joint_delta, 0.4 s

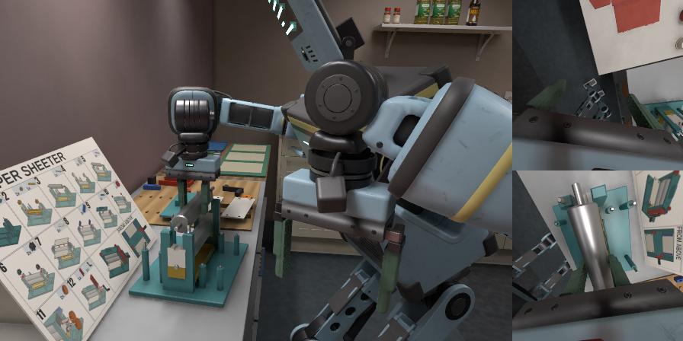R joints 127 17 -88 102 -81 93 18, 450 -21 163, -1 -1 -100, 92 -40 0, 39. L joints 148 89 -91 127 -72 112 -93, 329 418 239, 0 0 -100, 70 -71 -1, 110. Torso joints 377. Base. Camera 506 747 471, -24 -93 -27, -97 24 3

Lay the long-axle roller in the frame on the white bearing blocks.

R492502494505487492502489 L500501500501500500500500 B500500500
